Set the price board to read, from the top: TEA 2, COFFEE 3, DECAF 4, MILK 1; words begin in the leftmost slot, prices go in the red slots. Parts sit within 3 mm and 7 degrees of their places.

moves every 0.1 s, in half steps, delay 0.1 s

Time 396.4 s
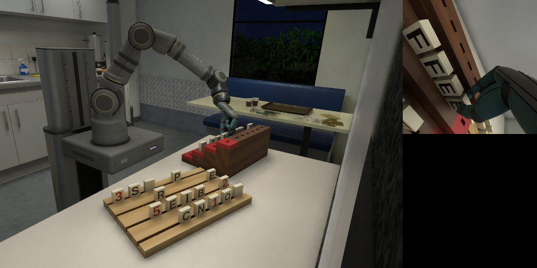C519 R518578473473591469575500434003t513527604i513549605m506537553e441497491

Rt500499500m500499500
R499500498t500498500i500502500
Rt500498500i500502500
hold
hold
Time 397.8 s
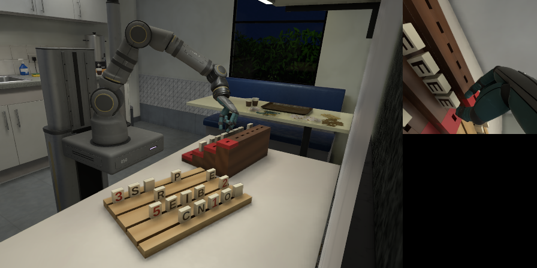C519 R516571471471592473569500428010t512524604i513555605m505536560e438495490

R436494430506582491500m500500502
R425502421505594489500
R419508415504600488500
R415514413502604489500
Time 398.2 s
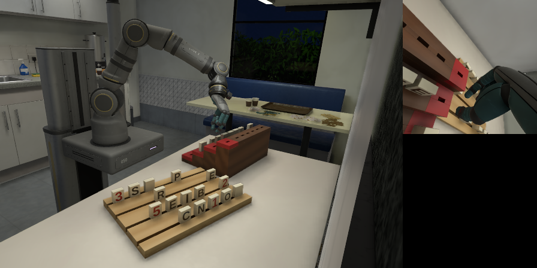C519 R505570461468594491528500404010t512524604i513556605m505536562e438494487

R415518413499604488500
R415520413498604490500
R414522416495604489500
R414524416495604489500
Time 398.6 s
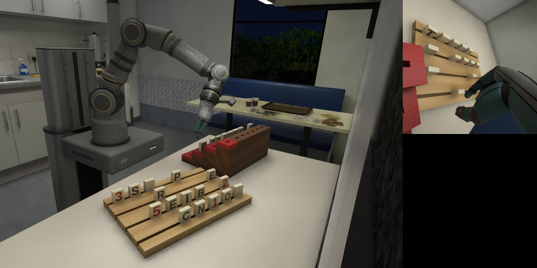C519 R491574447475596509468500405010t512524604i513556605m505536562e439495483

R413526417492604489500
R413526417491602491500
R414526419488602494500
R414528419489602495500
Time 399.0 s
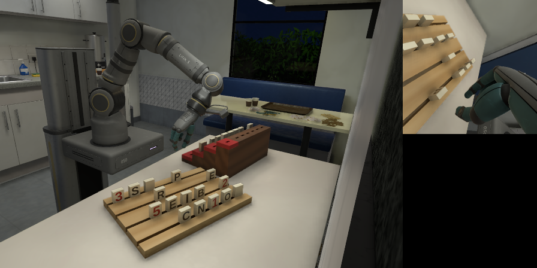C519 R477578433489598516419501441010t512524604i513556605m505536562e440497477

R415528420488602496500
R415528420486602498500
R417526419486602500500
R418526421487602502500
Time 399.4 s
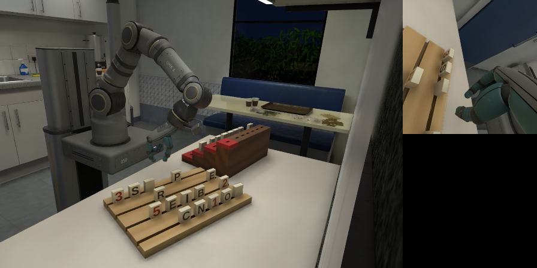C519 R463583420500599512400500497010t512524604i513556605m505536562e443500468

R419524422488600504500
R422524427489596505500
R431522436490584507500
R443520447492570506500
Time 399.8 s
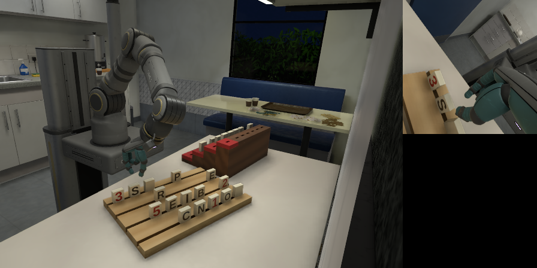C519 R449587407502600504415500553010t512524604i513556605m505536562e445507457

R461516461493548505500
R474510474497532502500
R488506486498516501500
R494502495
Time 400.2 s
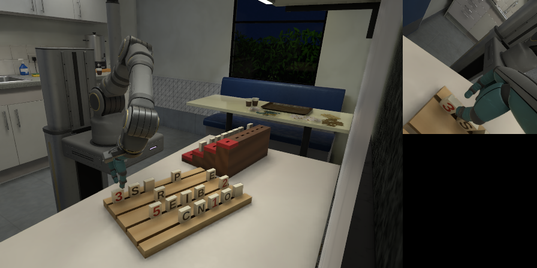C519 R442590400500600500434500575010t512524604i513556605m505536562e445511451

hold
hold
R500500500500500500500
R500502500
R500514500
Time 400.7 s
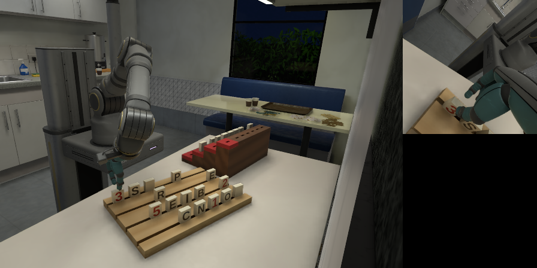C519 R442590400500600500435500576010t512524604i513556605m505536562e445511451

R500526500
R500532500
R500528500t500502500i500498500
Rt500504500i500496500
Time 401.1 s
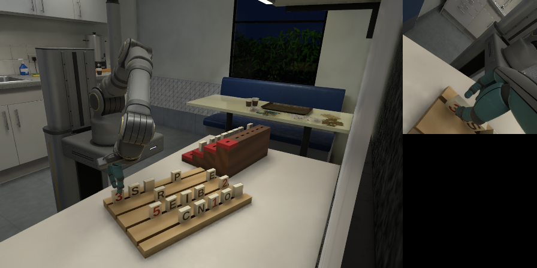C519 R442594400500600500435500576010t512524604i513556605m505536562e446513450

R500508500
Rt500504500i500496500
R500500500t500503499i500497499
Rt500501500i500499500
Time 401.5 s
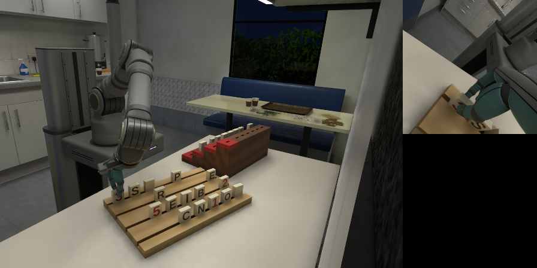C519 R442596400500600500435500576004t513528604i513552605m505536562e446513449

Rt500502499i500498499
Rt501506498i501494498m500500498
Rt501507498i501492498m500500497
Ri501493498
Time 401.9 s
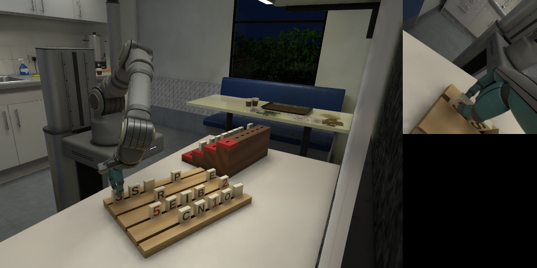C519 R442596400500600500435500576002t513529604i513550605m505536561e446513450

Rm500500497
R500494500m500500497
R500488500
R500472500m500500497
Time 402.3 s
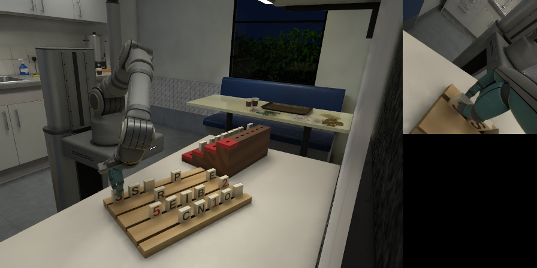C519 R442595400500600500435500576002t513529604i513550605m505536557e446513450

R500456500500496500500
R503442500500486500500
R507436503500472500500m500500498
R513438508500452500500
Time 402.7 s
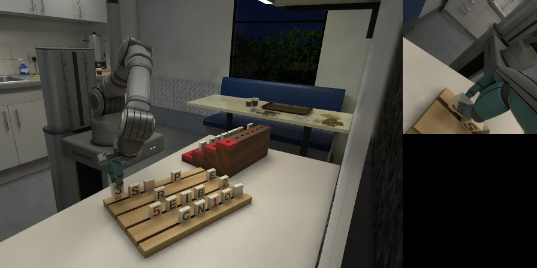C519 R442588400500600500432500573002t513528604i513550605m505536555e444509453

R520442511500434500500
R529446514500416500500
R539450514501404502500m500501499
R546454514501398502500
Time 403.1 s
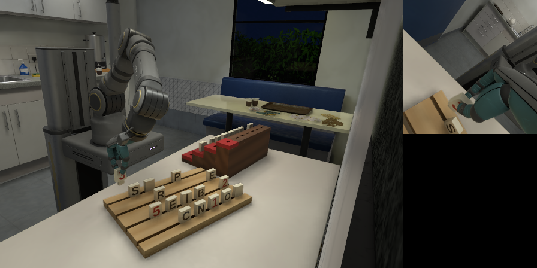C519 R446578402501600500409501542002t513528604i513550605m505536554e442502462

R553458517498396501500
R560462519500394500500
R568462523500394500500
R576464528500394500500
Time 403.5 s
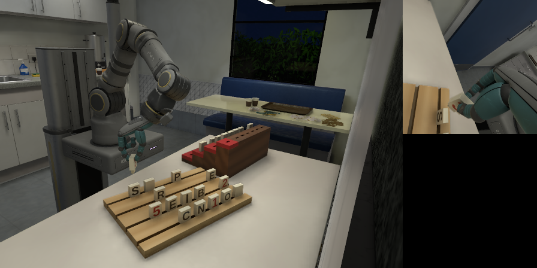C519 R455571405500600500402500482003t513528604i513550605m505537553e436495472

R580466534498396501500
R586468542498396501500
R590470552500394500500
R594472561500394500500
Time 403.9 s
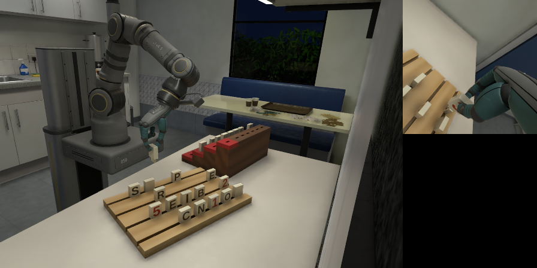C519 R468565411499600500431499428003t513528604i513550605m505537553e427491479

R594474571500394500500
R596476582500396500500
R595478594500396500500
R595482607502394499500
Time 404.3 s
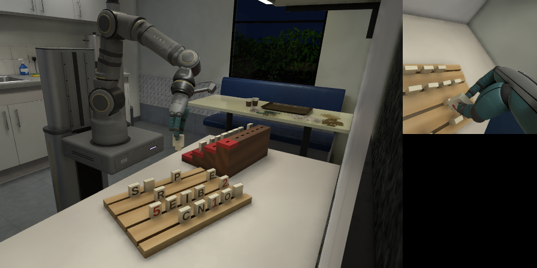C519 R485561423499600499486499401003t513528604i513550605m505537553e418488482

R593486618502396499500
R586492626502400499500
R575498628502406499500
R560506617502420499500
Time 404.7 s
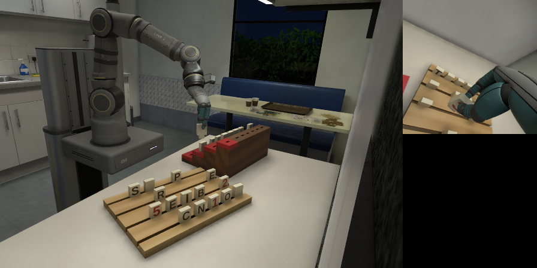C519 R500559443500600499545499411003t513528604i513550605m505537553e413488484

R546516597502438499500
R532530570502458499500
R520540547502472499500
R510532525
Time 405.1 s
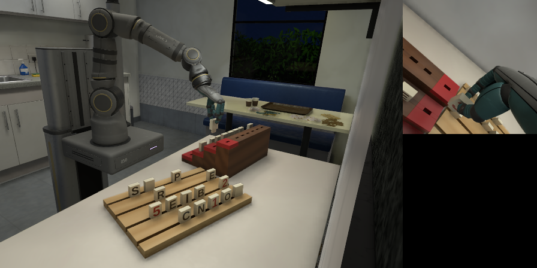C519 R508562460500600499574499432003t513529604i513550605m505537553e414488485

hold
hold
R499500498
hold
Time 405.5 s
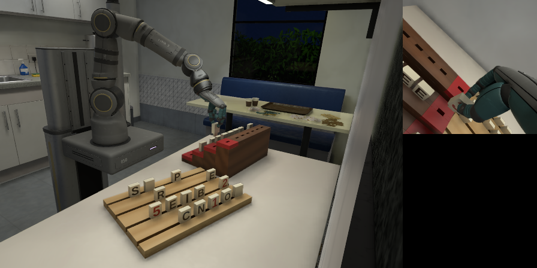C519 R508565462501600499576499435003t513529604i513550605m505537553e415488485

R499504498500500500500
R500524497498500501500
R502546499498502501500
R502552499
R500544500
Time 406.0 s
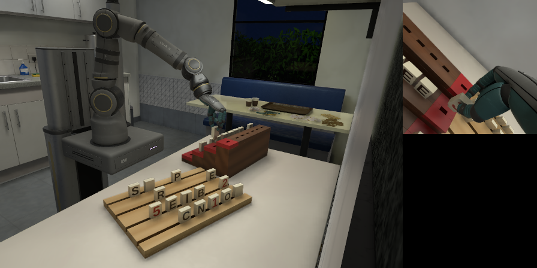C519 R509571462500600499576499435003t513529604i513550605m505537553e418488485

R499528498
R499518498
R500514497
R502512499
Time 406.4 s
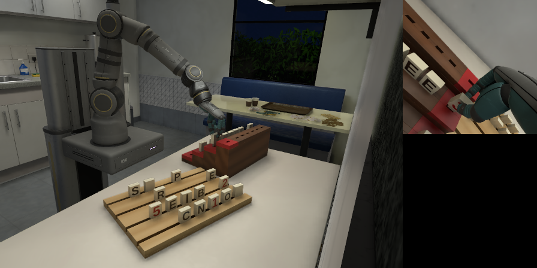C519 R509575462500600499576499435003t513529604i513550605m505537553e420489485

hold
R499504498
hold
R499500498
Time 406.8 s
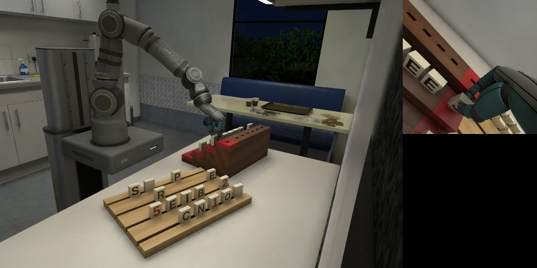C519 R508576462500600499576499435003t513529604i513550605m505537553e420489485

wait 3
R500504497
R500510497
R499510498
R498508501t501505499i501496499
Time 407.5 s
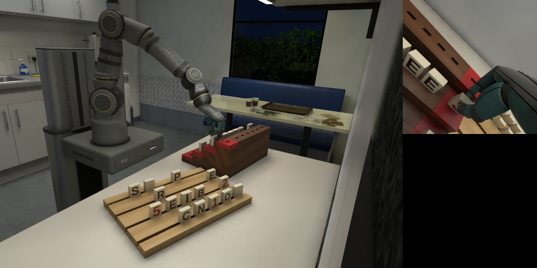C519 R509577462500600499576499435003t513529604i513550605m505537553e421489485

Rt500502500i500499500
Rt500499500i500501500
Rt500498500i500501500
Rt500498500i500502500
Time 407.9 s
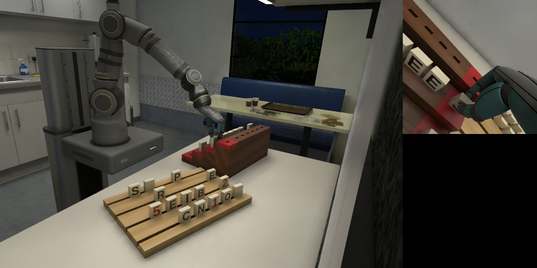C519 R508578462500600499576499435004t513528604i513551605m505537553e421489485

Rt500498500
Rt500498500
hold
Rt500498500i500502500m500501503
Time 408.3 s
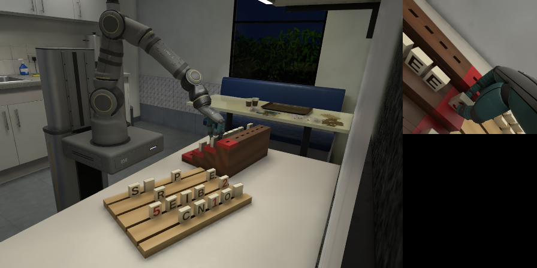C519 R508578462500600499576499435007t513525604i513553605m505537553e421489485

Rm500499504
R500496497m500499507
R500476497t500499500i499501500m500500504
R501456494m500501503
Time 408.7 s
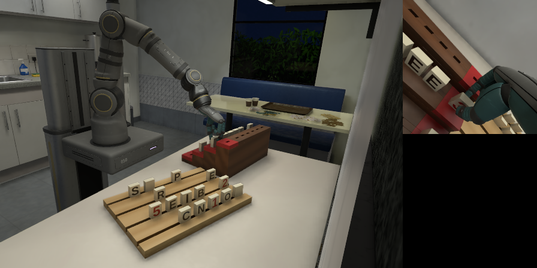C519 R508577462500600499576499435009t513524604i513555605m506537559e421489485

R510446483500502500500m500500502
R521452463501504502500m500500502
R536466433501508502500
R547482406501510502500m500500502
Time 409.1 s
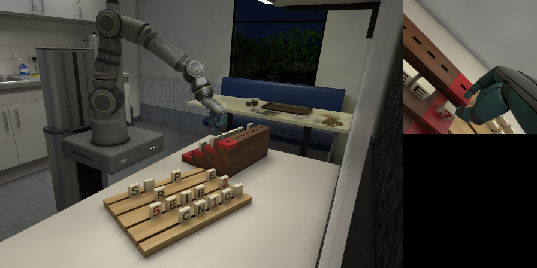C519 R511569458500600499574500433010t512524604i512555605m506537561e420489485

R553500377500512500500
R552520358502512499500
R545548349500512497500
R535572348500512497500
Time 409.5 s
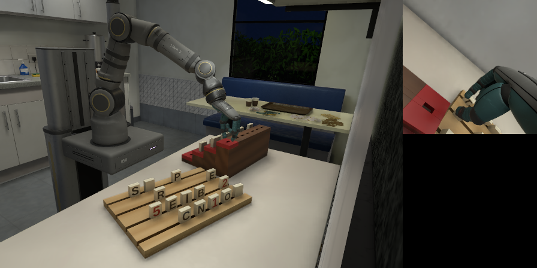C519 R520571436499600500570501428010t512524604i512555605m506537562e433493480

R524588366499512498500
R515590389499510498500
R507578419
R504558446499504498500
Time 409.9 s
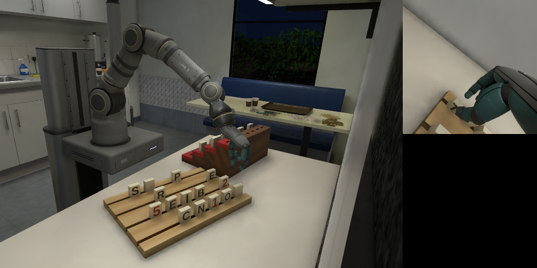C519 R523586416499600500565500424010t512524604i512555605m506537562e446501471

R501532470
hold
hold
hold
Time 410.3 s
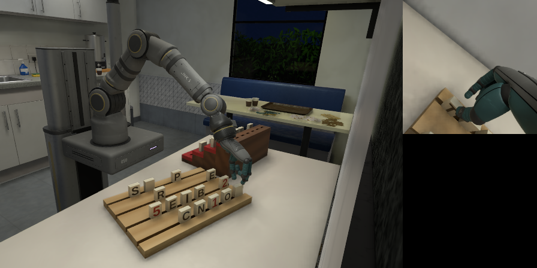C519 R524590412500600500565500424010t512524604i512555605m506537562e448504468

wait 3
R500500500
hold
hold
R500514500500508500500
R500528500500514500500
R500534500500514500500
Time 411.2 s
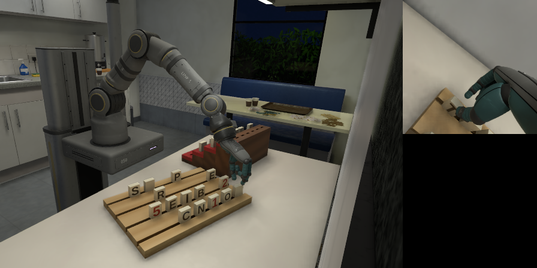C519 R524592413500600500562500422010t512524604i512555605m506537562e450505470

R500530500t500502500i500498500
Rt500504500i500495500
R500508500
Rt500503500i500496500
